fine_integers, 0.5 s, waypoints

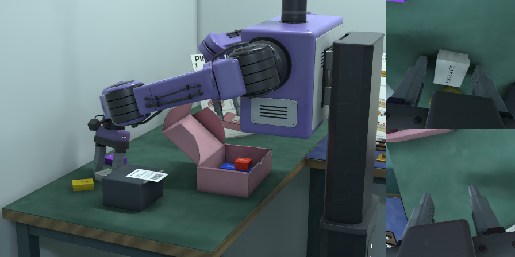R 302 -238 131, -31 14 -94, 95 6 -30, 51. L 546 84 21, 8 24 -97, -94 33 0, 64. Base. Camera -354 1536 632, 39 -88 -28, -92 -40 -1
30188,-23769,13085,-19451,-20304,1612,5085,54586,8441,2113,-16879,23860,2213,6399,0,0,0

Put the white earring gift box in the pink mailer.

30142,-23801,13070,-19446,-20300,1612,5085,54535,8492,1956,-16858,23846,2172,3499,8,0,2
